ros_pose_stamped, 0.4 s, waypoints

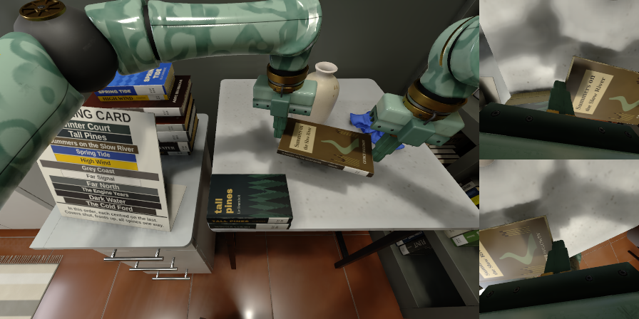R 527 -232 873, 2 5 -100, -18 -98 -6, 0. L 566 -29 873, 0 -6 -100, -17 -98 6, 0. Base. Head 9 52. Camera 226 11 1186, 61 9 -78, 15 -99 0
right_pose: {position: {x: 0.5271, y: -0.2321, z: 0.8729}, orientation: {x: -0.995, y: 0.092, z: -0.006, w: 0.028}}
right_gripper: {position: 0.0000}
left_pose: {position: {x: 0.5659, y: -0.0288, z: 0.8726}, orientation: {x: 0.996, y: -0.087, z: 0.005, w: 0.029}}
left_gripper: {position: 0.0000}
base: {forward: 0.0000, left: 0.0000, turn_left: 0.000}
head: {pan: 0.150, tilt: 0.900}

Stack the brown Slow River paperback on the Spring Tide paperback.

right_pose: {position: {x: 0.5420, y: -0.1519, z: 0.9418}, orientation: {x: -0.995, y: 0.096, z: -0.006, w: 0.040}}
left_pose: {position: {x: 0.5746, y: 0.0393, z: 0.9415}, orientation: {x: 0.994, y: -0.098, z: -0.002, w: 0.039}}
base: {forward: -0.0002, left: 0.0004, turn_left: 0.000}
